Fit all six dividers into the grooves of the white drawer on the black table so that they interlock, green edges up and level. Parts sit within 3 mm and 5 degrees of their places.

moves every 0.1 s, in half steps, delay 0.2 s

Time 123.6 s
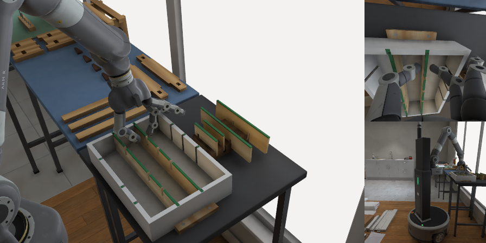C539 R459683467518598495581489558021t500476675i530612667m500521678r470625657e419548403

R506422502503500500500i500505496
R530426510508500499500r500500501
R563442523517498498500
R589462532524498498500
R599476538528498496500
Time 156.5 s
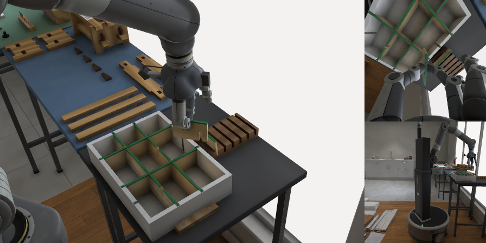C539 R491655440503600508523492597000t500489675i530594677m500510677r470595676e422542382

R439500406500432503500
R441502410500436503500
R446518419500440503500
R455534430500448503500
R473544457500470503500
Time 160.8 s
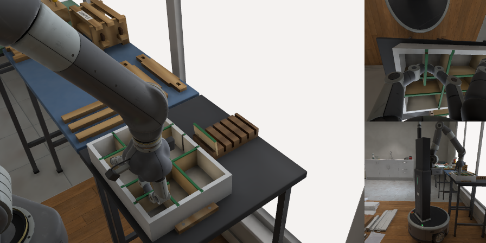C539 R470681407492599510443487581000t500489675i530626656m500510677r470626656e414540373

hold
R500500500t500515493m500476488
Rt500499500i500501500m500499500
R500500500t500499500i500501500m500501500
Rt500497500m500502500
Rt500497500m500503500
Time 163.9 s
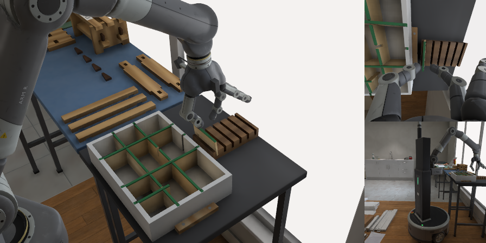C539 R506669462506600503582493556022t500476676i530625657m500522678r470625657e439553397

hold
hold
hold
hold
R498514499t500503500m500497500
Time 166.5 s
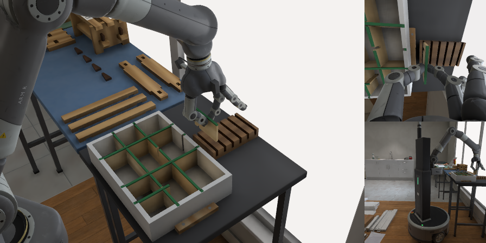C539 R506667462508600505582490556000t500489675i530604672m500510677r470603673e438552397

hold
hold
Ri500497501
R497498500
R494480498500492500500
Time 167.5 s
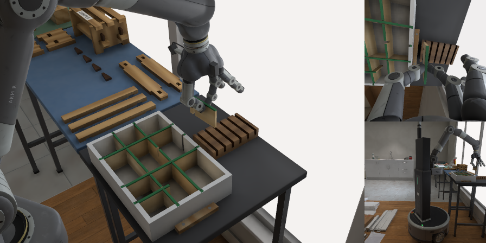C539 R504656461506600506573491568000t500489675i530594676m500510677r470608670e434549393

R463500489499432502500
R463500489499432502500
R463500489500432503500
R461500488502432501500
R461500488502432501500
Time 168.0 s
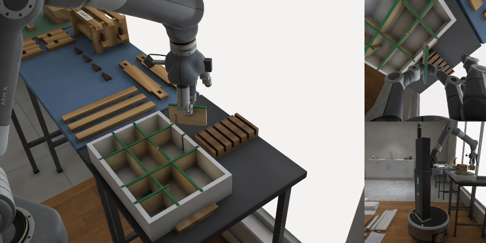C539 R494656458501600507517493598000t500489675i530594676m500510677r470608670e431547388

R460502490502434501500
R464518491502440501500e499496484
R469536491502450501500
R482544494502470501500
R493542500502490501500
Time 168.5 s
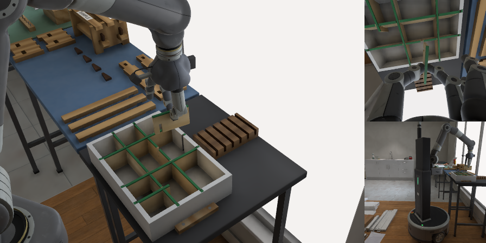C539 R483658455496600508455491589000t500489675i530594676m500510677r470608670e428544383

R500526500
R501508498500500500500
R500500500
hold
hold
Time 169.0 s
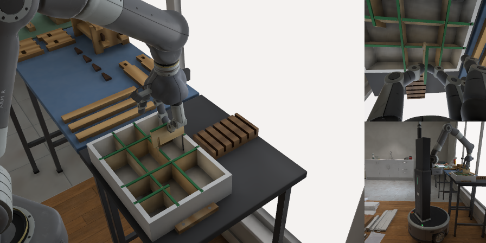C539 R480666454494600508444490582000t500489675i530594676m500510677r470608670e431546383

hold
Ri500515492m500456470r500507495
Ri500518490
Ri500518489r500507495
Ri500517488r500507494
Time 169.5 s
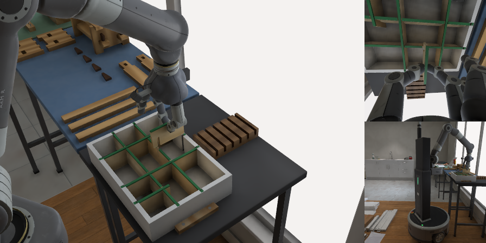C539 R480666454495600508444490582000t500489675i530597675m500510677r470609669e431546384

Ri500514489r500507494
Ri500511491r500506494
Rr500507494
hold
hold
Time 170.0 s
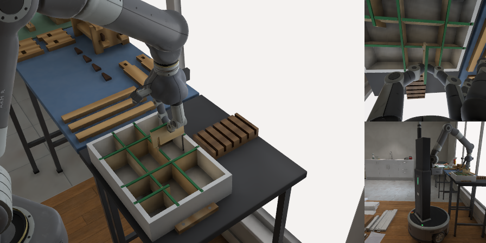C539 R480666454495600508444490582000t500489675i530623658m500510677r470616664e431546384

R501504498500500503500
R502508497502500504500
R502510497
R498508499
R497508500
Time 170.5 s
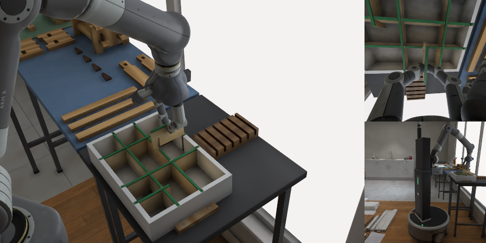C539 R481667454493599508444489582000t500489675i530626656m500510677r470620661e432546383

R500510500
R500512500
R500512500
hold
hold
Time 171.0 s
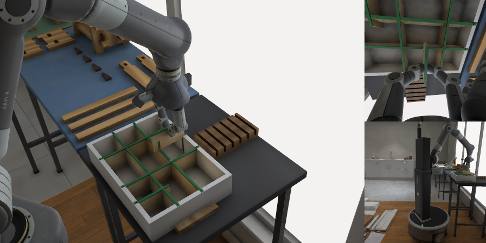C539 R481670454493599509444489582000t500489675i530626656m500510677r470620661e433547384

hold
R500500500
hold
hold
R500512500
R500526500
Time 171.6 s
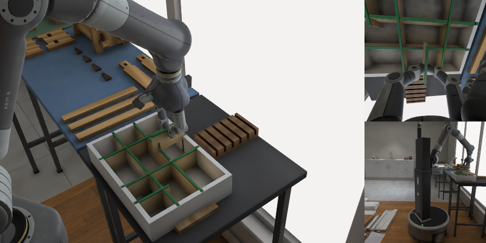C539 R481671454493599509444489582000t500489675i530626656m500510677r470620661e434547384

R500532500
R500530500
R500530500
R500530500
R500530500
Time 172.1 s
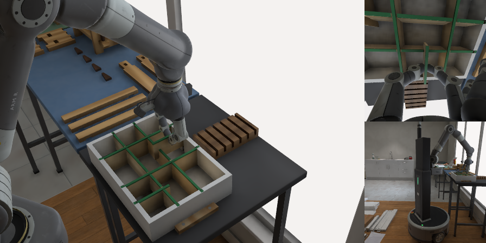C539 R481678454493599509444489582000t500489675i530626656m500510677r470620661e437549386

R500526500500498500500
R500514500
R500504500
hold
hold
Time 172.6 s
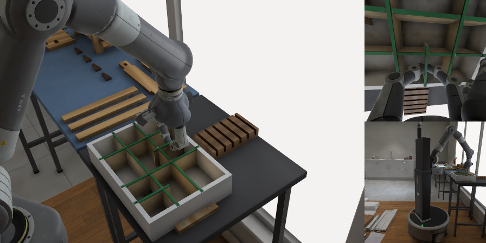C539 R480683454493599509443489581000t500489675i530626656m500511677r470620661e440551388

R500502500t500514493m500475488
Rt500499500m500499500r500501500
Rt500499500m500501500
Rt500498500m500502500
R500502500t500497500m500503500r500500501
Rt500491500m500507499r500501500
R500498500t500485501i500499501m500513500r500502498
Rt500496500m500503500r500503497
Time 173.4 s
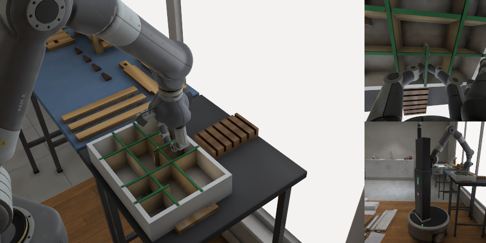C539 R481684454493599509443489581005t500486675i530626656m500514678r470621661e440551388

R500482500t500492501m500507501r500504497
R500460500t500487500m500512500
R500438500t500478500m500521500
R498424499t500474500m500526500
R495418494501500498500t500472500m500528500
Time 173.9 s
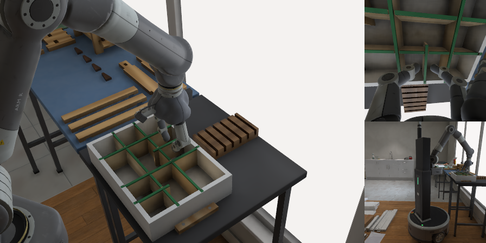C539 R481679454493599509443489581029t500473676i530625657m500526678r470624657e438549387

R490418487501500496500t500471500m500528500
R481426478500502493500t500477500m500522500
R475436473502502491500
R471440468500500490500
R469442464501500488500
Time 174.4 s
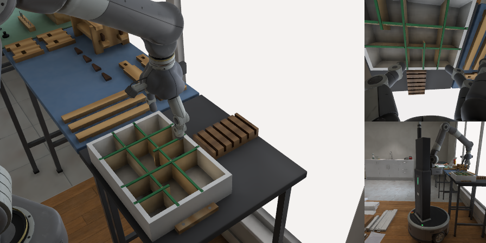C539 R478658451497599510443490582107t500435677i530625657m500565679r470624657e422542379

R469446464501500488500
R468446466500502487500
R475454471500502490500
R480464477500500493500
R490480487
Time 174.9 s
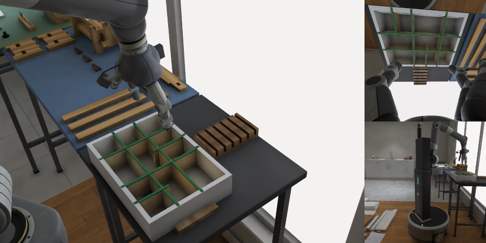C539 R470642442509599512443495582119t500428676i530625657m500571679r470624657e397538371

R497494498498500499500
hold
R500502500500500500500
hold
hold
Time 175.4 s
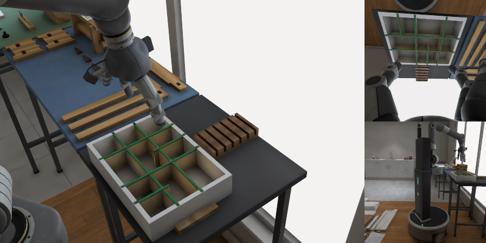C539 R468637439513598512443497582119t500428676i530625657m500571679r470624657e389538368

hold
hold
hold
hold
hold
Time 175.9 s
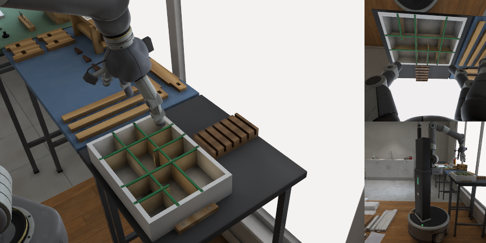C539 R468637439513598512443497582119t500428676i530625657m500571679r470624657e389538368

hold
hold
hold
hold
hold
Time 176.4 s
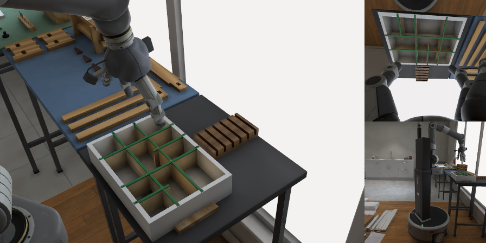C539 R468637439513598512443497582119t500428676i530625657m500571679r470624657e389538368

done
